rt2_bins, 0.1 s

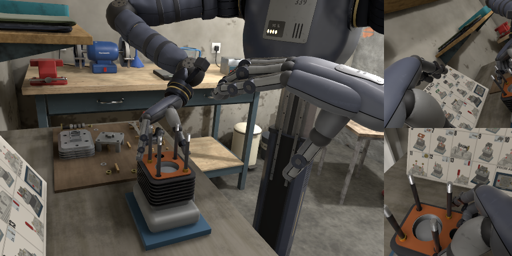R 489 -68 1002, 27 52 -81, 90 -43 3, 63, tips 15 -7 125, 15 100 126, 7 43 74, -10 40 66, -22 39 60. L 594 196 1165, 3 -65 -76, -4 76 -65, 96, tips 15 12 123, 21 -106 124, 4 -107 125, -13 -107 121, -28 -103 103. Base. Camera 895 335 1286, -72 -58 -36, -65 76 7

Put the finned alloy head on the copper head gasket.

0 127 126 133 128 128 128 87 128 128 128 128 128 128 128 128 128 128 128 128 128 128 128 128 128 128 128 128 128 0 128 128 128 128 128 128 128 128 128 128 128 128 128 128 128 128 128 128
